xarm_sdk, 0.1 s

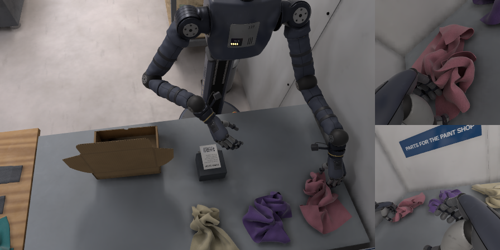R 478 -73 191, 11 82 -56, 99 -6 10, 57, tips 15 10 124, 21 83 125, 4 83 125, -13 83 122, -27 86 109. L 658 320 16, 0 0 -100, -100 1 0, 35, tips 15 -22 125, 21 -71 126, 4 -72 125, -12 -73 122, -28 -75 109. Base. Camera 956 -385 1196, -48 10 -87, 15 99 3
right.set_servo_cartesian([478.3, -72.8, 191.3, 170.4, -55.1, 94.2])
right.set_gripper_position(508)
right.move_thumb(15.1, 10.4, 124.3)
right.move_index(21.2, 82.9, 125.4)
right.move_middle(4.2, 82.8, 125.0)
right.move_ring(-12.6, 83.0, 121.6)
right.move_little(-27.4, 85.7, 109.0)
left.set_servo_cartesian([658.5, 320.3, 15.6, -179.8, 0.0, -90.6])
left.set_gripper_position(306)
left.move_thumb(14.7, -22.1, 124.5)
left.move_index(20.8, -71.3, 125.7)
left.move_middle(4.2, -72.0, 125.0)
left.move_ring(-12.4, -72.7, 121.7)
left.move_little(-27.5, -74.7, 109.0)
base.move(0.0, 0.0, 0.0)

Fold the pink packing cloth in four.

right.set_servo_cartesian([478.8, -72.6, 191.3, 170.5, -55.1, 94.1])
right.move_thumb(15.1, 11.1, 124.3)
right.move_index(21.1, 83.1, 125.5)
right.move_middle(4.2, 83.0, 125.0)
right.move_ring(-12.6, 83.2, 121.6)
right.move_little(-27.9, 85.0, 108.8)
left.set_servo_cartesian([658.4, 320.3, 13.7, -180.0, -0.1, -90.6])
left.set_gripper_position(301)
left.move_thumb(14.7, -24.1, 124.5)
left.move_index(20.9, -69.0, 125.8)
left.move_middle(4.2, -70.2, 125.1)
left.move_ring(-12.4, -70.1, 121.7)
left.move_little(-27.5, -72.7, 109.0)
